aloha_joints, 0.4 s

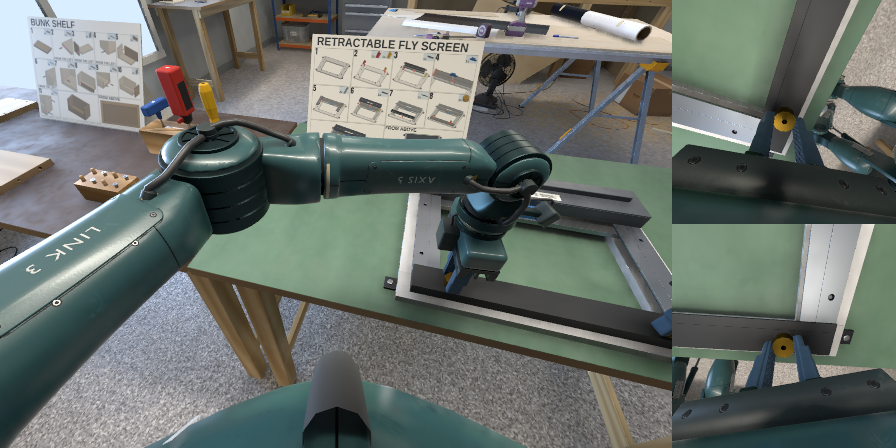R joints 66 102 -74 116 -89 81 13, 302 -479 53, 0 0 -100, 4 -100 0, 25. L joints 89 -19 -93 67 -90 88 -13, 380 -185 54, 0 1 -100, -99 15 0, 25. Torso joints 369. Base. Head 0 45. Camera 111 1 440, 71 0 -70, 0 -100 0
[1.549, -0.328, -1.621, 1.163, -1.574, 1.529, -0.227, 0.23, 1.146, 1.784, -1.291, 2.030, -1.550, 1.406, 0.220, 0.23, 0.369, 0.000, 0.000, 0.000, 0.002, 0.778]

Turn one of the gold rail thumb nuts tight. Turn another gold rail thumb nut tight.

[1.546, -0.336, -1.622, 1.160, -1.568, 1.515, -1.116, 0.18, 1.187, 1.777, -1.328, 2.018, -1.547, 1.405, 1.103, 0.18, 0.370, 0.000, 0.000, 0.000, 0.002, 0.777]
